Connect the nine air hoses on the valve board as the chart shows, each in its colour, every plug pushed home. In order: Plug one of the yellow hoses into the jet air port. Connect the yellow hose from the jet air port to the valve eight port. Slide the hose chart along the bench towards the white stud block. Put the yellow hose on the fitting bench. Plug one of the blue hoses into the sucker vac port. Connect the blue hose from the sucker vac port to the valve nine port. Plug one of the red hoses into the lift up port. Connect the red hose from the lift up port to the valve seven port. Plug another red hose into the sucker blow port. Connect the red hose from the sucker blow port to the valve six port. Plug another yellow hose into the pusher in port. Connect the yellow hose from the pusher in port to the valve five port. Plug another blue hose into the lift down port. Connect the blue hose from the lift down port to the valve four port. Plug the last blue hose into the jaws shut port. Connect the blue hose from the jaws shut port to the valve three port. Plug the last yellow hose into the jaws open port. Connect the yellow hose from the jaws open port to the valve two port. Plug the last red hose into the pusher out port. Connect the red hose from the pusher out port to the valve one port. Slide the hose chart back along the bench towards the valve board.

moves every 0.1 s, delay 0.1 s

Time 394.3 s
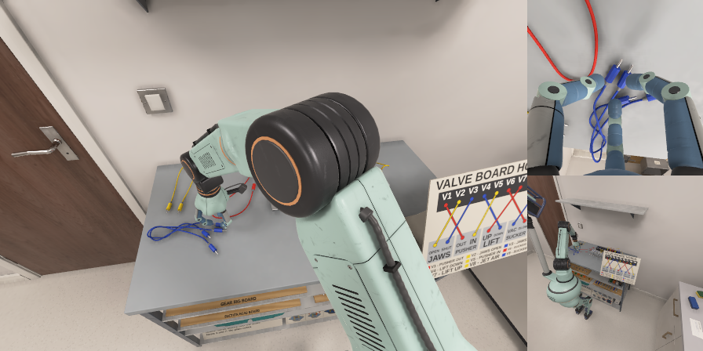C547 R465654344500600500485500401032t500476647i520512646m479512647e512538293

R501511506
R501512503
R500511501500499500500
R500510500
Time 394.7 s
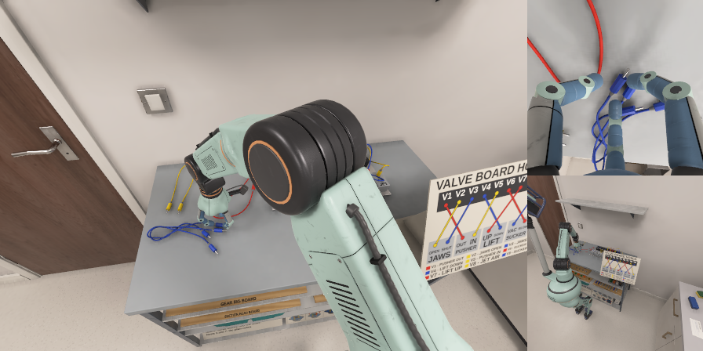C547 R466659346500600499484499401033t500475647i521512646m478513647e511541296

R500508499
R500505496
R499503493
R499503492
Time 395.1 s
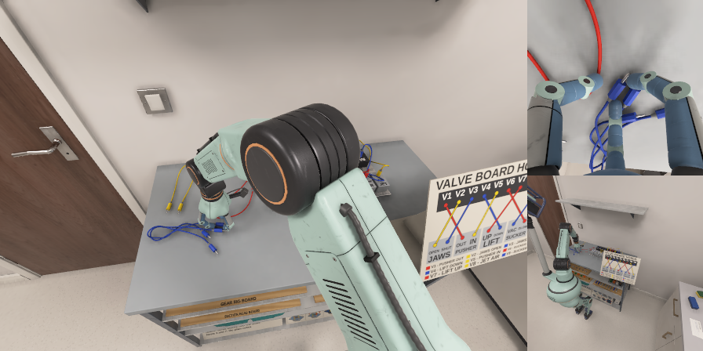C547 R466662346500600500485500401034t500474646i521512646m478513647e510543296

R499504491
R500504495
R501504499t500504500
R501504501t500505499
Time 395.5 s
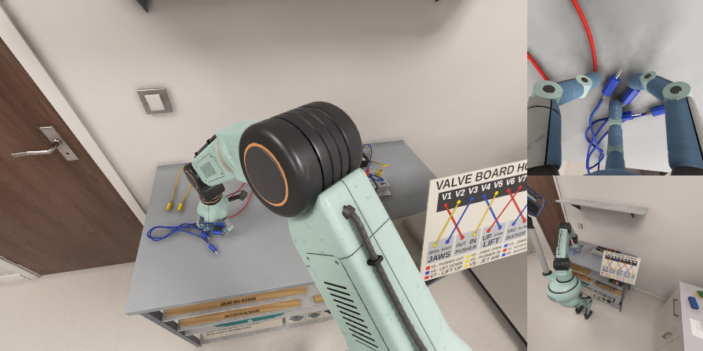C547 R465661344500600501485501401036t500472647i521512646m478513647e510541295

hold
hold
R500504498
Rt500503500
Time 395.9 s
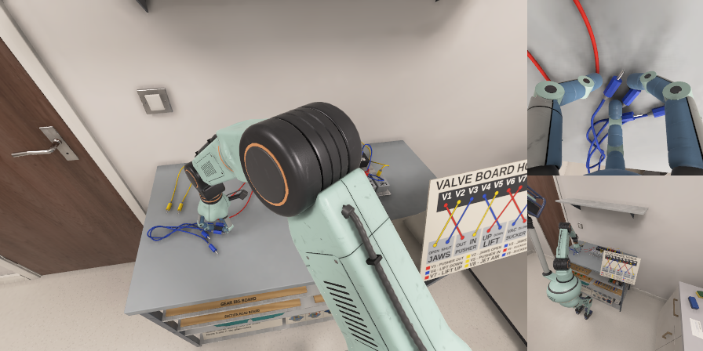C547 R465662345500600500485500401034t500475647i521512646m478513647e510542296

hold
hold
Rt500502499m501499499
R500505498t500506498i494497498m507496497
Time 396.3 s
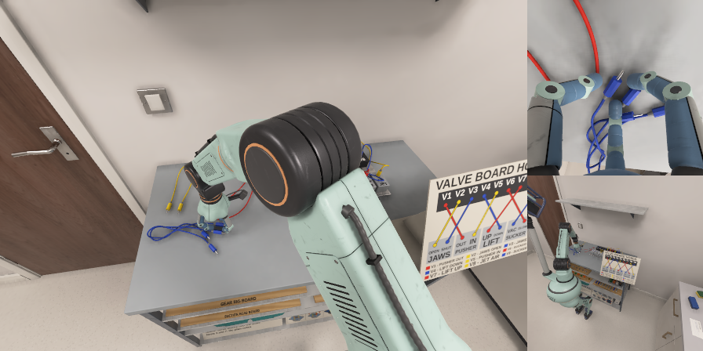C547 R465662345500600501485501401034t500475647i521512646m478513647e510542296

Rt500501500i497498500m504498500
R500505498t500506498i494497498m506497498
Rt500512496i489494495m511494495
Rt500499500i501501501m499500501
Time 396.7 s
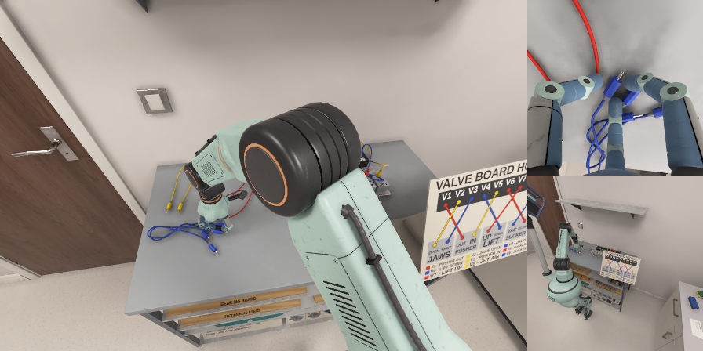C547 R465662345500600501485501401027t500475646i518510646m483510646e510542296

Rt500504499i496498499m504497499
Rt500507498i491495496m509494496
Rt500512495i484491490m516491490
Ri486492492m514492492
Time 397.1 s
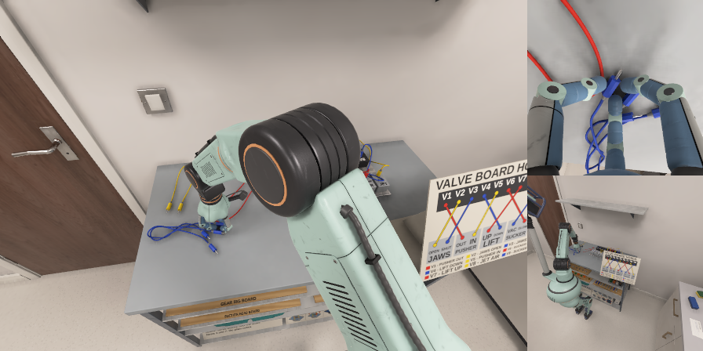C547 R465662345500600500485500401015t500481644i512507644m489507644e510542296

Rt500509497i493495496m508494496
Rt500506498i497496498m504496498
Rt500503500i500498500m500498500
Rt500501501i503500502m497500501
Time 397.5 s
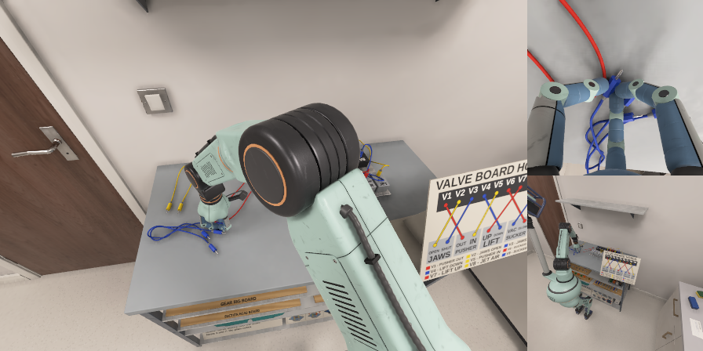C547 R465662345500600500485500401006t500483644i506505642m494505642e510542296

hold
Rt500500501i504500502m497500502
Rt500499501i504501502m496500502
Ri504501502m496501502
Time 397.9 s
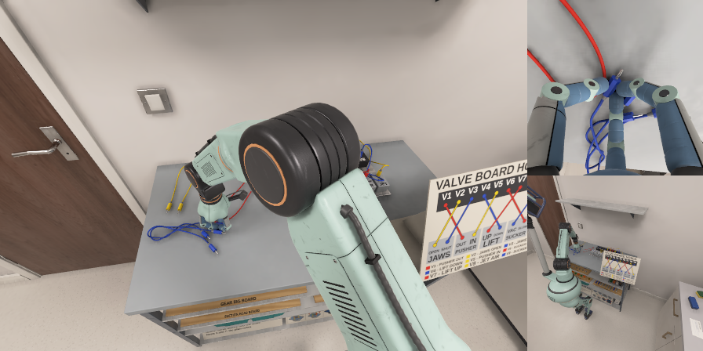C547 R465662345500600500485500401009t500483644i508506643m492506643e510542296

Rt500498502i504501502m496501502
hold
R501504499i503501501m497501501
Rm498500501
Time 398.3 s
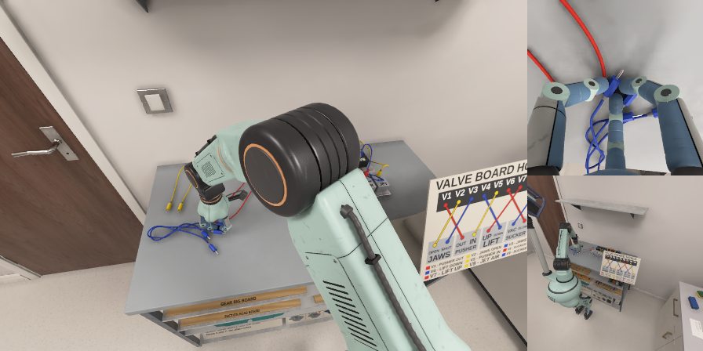C547 R465662345500600500485500401014t500483645i512508645m489508645e510542296

R501504499
hold
hold
Rt500497501
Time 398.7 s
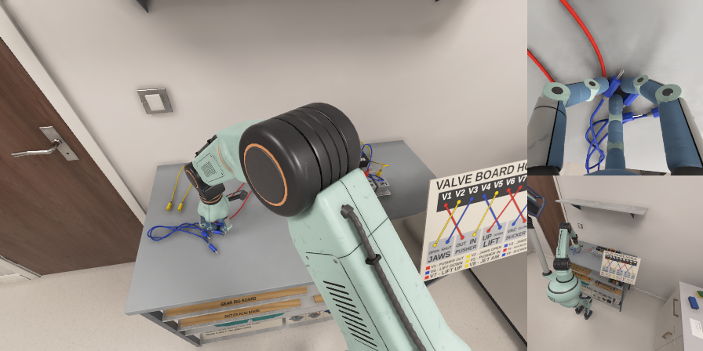C547 R465662345500600500485500401016t500483645i513509645m487508646e510542296

Rt500500501i497498499m503498498
Rt500505498i491494495m509494495
Rt500509496i486492492m513492492
Rt500509496i487492493m513492493
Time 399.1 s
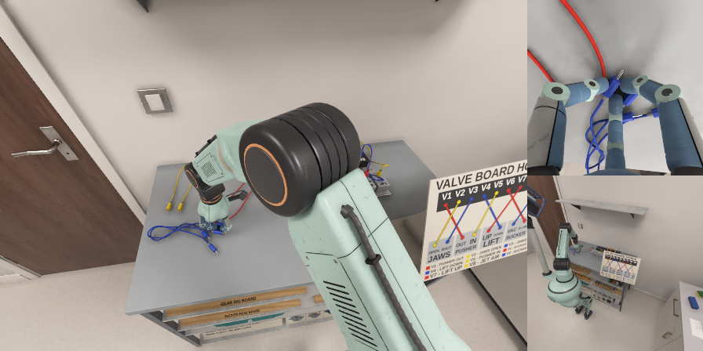C547 R465662345500600500486500401013t500483645i512507645m489507645e510542296

Rt500510496m510493494
Rt500510496i491493495m510492494
Rt500512495i490492493m511492492
Ri489491492m512491491
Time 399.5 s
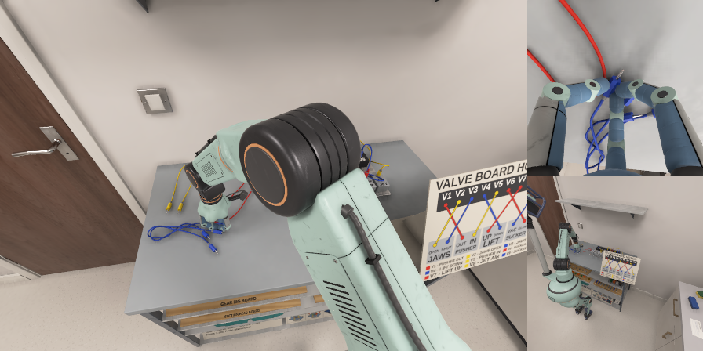C547 R465662345500600500486500401006t500484644i506506643m494506643e510542296

Rt500513495
hold
R501503499
Rt500513494
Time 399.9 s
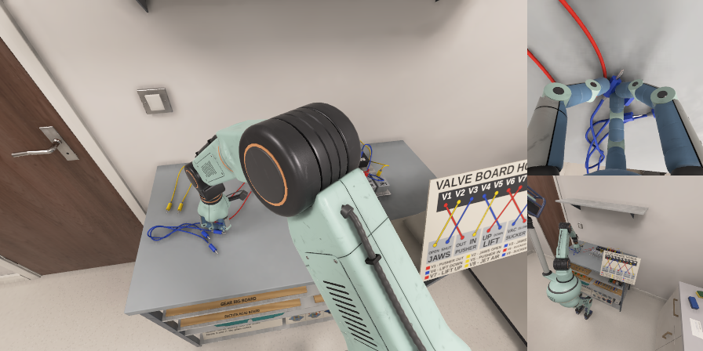C547 R465662345500600500485500401006t500484645i506506643m494506643e510542296

R501502499i488491492
hold
R501499499
R501494499
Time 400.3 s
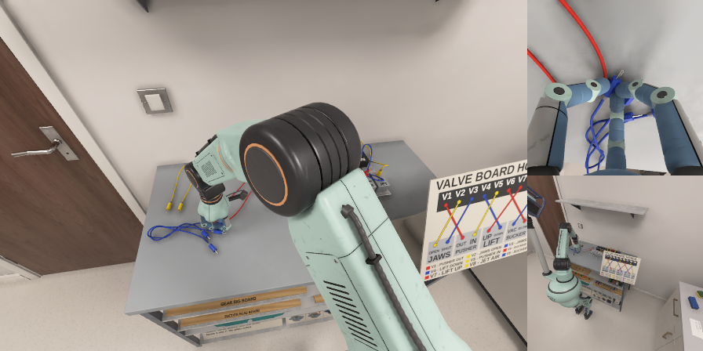C547 R465662345500600500485500401006t500484645i506506643m494506643e510542296

R499487499500506500500m512490491
R495480498500520500500
R491477497500531500500
R490476497499535500500
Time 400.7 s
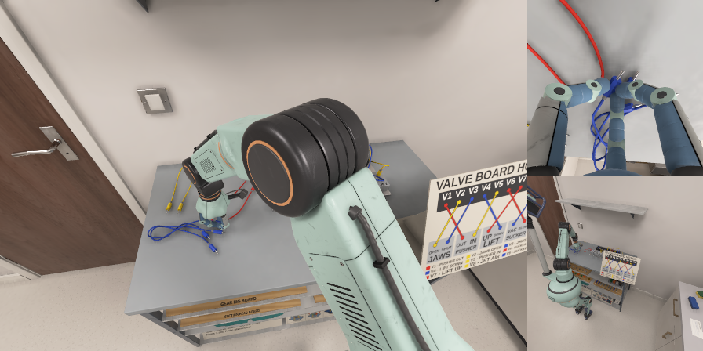C547 R465657344500600500472500404006t500485645i506506643m494506643e511539294

R489476497499535500500
R489476496500535500500
R488477495500536500500
R487477495499536500500
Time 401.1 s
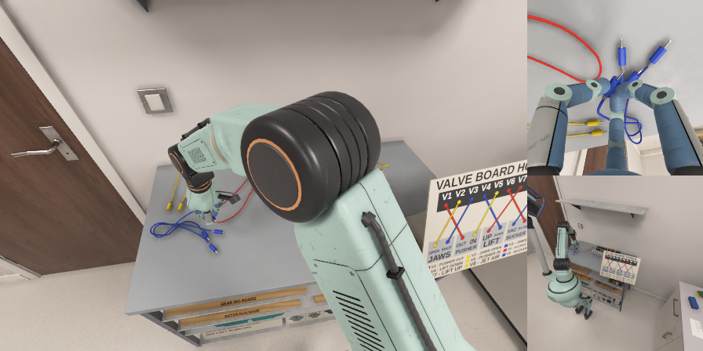C547 R460646343500600500428500431006t500485645i506506643m494506643e511536290

R486477495499536500500
R486479494499535500500
R486479493500535500500
R485479493500536500500
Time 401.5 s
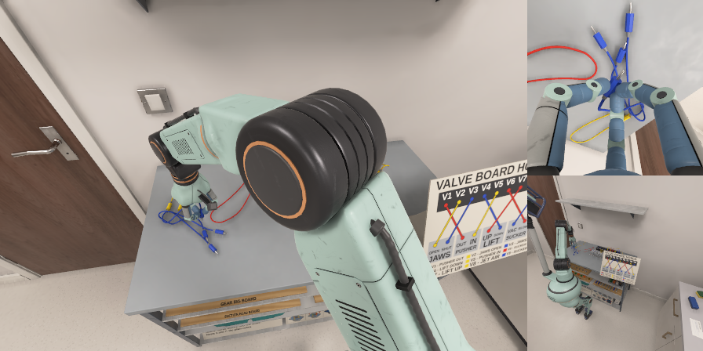C547 R454636340500600500403500477006t500485645i506506643m494506643e510534287

R485480493499535500500
R485480493499535500500
R484480493500535500500
R484481492500535500500
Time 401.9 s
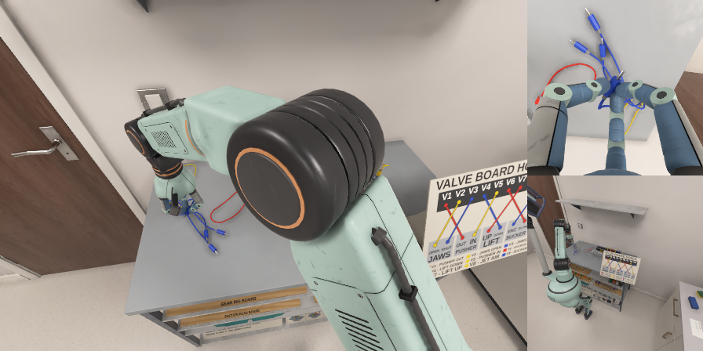C547 R448627337500600499405500530006t500485645i506506643m494506643e509533284

R484481492500536500500
R484481492500536500500
R485480492500535500500
R485479492499535501500
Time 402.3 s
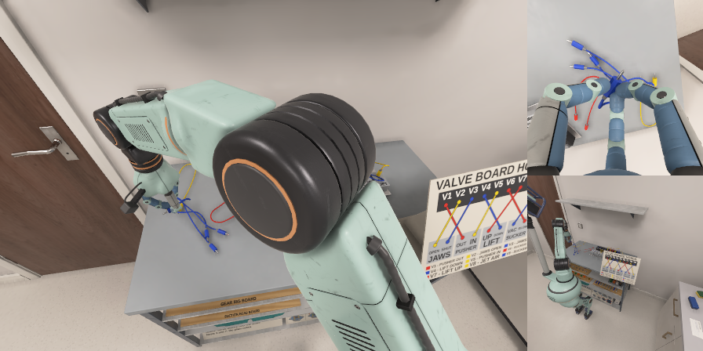C547 R441619334501600500433500575006t500485645i506506643m494506643e506533282

R487478493499536501500
R488478494500536500500
R489477495500536500500
R491476496499535500500
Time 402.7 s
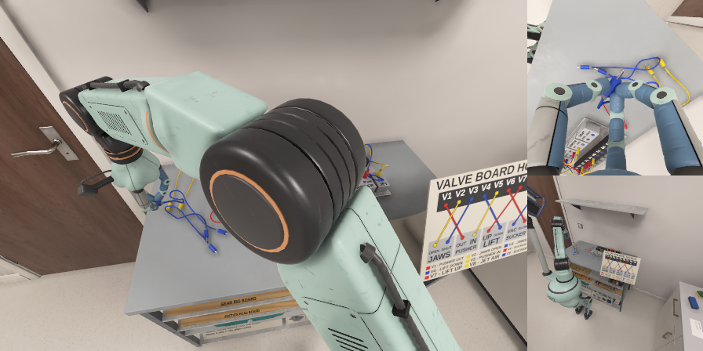C547 R435609331500600500481500598006t500485645i505506643m494506643e504533280

R494475496499535500500
R495475496500536500500
R497474497500536500500
R499474499500535501500
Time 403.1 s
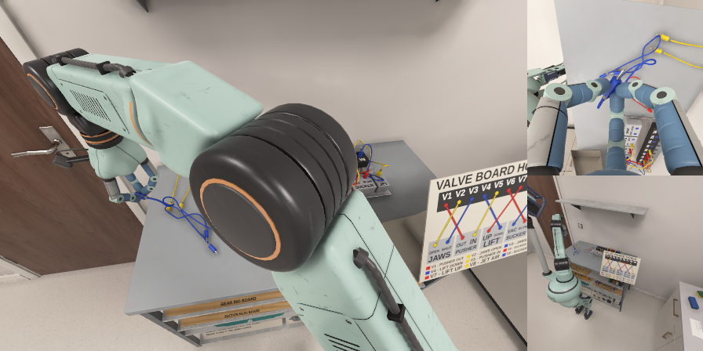C547 R432599329500600500533500594006t500485645i505506643m494506643e503533279

R501474500501535502500
R503474500502535504500
R505470500502531505500
R508461501502520504500
